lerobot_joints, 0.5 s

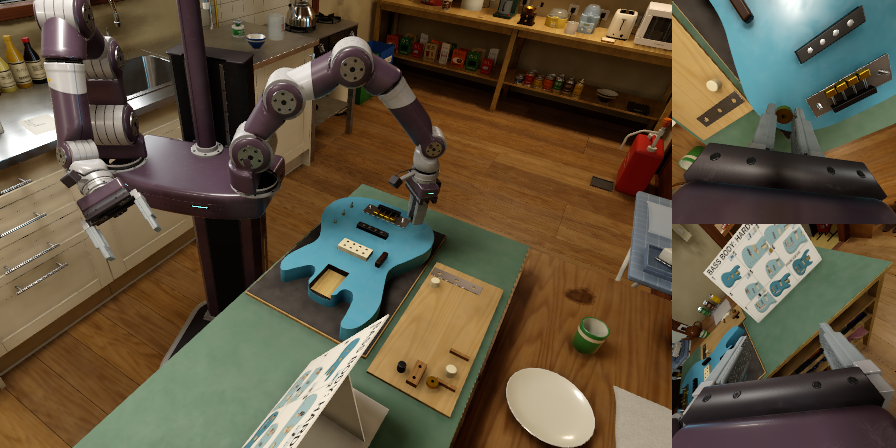R joints -18 -8 39 128 -50 -45 -136, 378 43 1089, 48 72 -49, 64 -68 -37, 94. L joints 101 30 19 89 0 42 15, -22 611 979, 0 0 -100, -89 -45 -1, 24. Torso joints 740. Base. Camera 965 549 1684, -78 -12 -61, -20 98 6
{"right_j1.pos": -18.1, "right_j2.pos": -7.7, "right_j3.pos": 38.8, "right_j4.pos": 127.5, "right_j5.pos": -49.6, "right_j6.pos": -45.1, "right_j7.pos": -136.2, "right_grip.pos": 100, "left_j1.pos": 101.2, "left_j2.pos": 29.7, "left_j3.pos": 19.0, "left_j4.pos": 89.2, "left_j5.pos": 0.4, "left_j6.pos": 42.0, "left_j7.pos": 15.2, "left_grip.pos": 25, "t1.pos": 740.1, "forward.pos": 0.0, "left.pos": 0.0, "turn_left.pos": 0.0}

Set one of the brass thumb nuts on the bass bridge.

{"right_j1.pos": -18.2, "right_j2.pos": -7.8, "right_j3.pos": 38.9, "right_j4.pos": 127.5, "right_j5.pos": -49.5, "right_j6.pos": -45.0, "right_j7.pos": -136.2, "right_grip.pos": 100, "left_j1.pos": 108.3, "left_j2.pos": 28.1, "left_j3.pos": 20.0, "left_j4.pos": 91.3, "left_j5.pos": 0.0, "left_j6.pos": 40.5, "left_j7.pos": 29.3, "left_grip.pos": 18, "t1.pos": 740.1, "forward.pos": 0.0, "left.pos": 0.1, "turn_left.pos": 0.0}
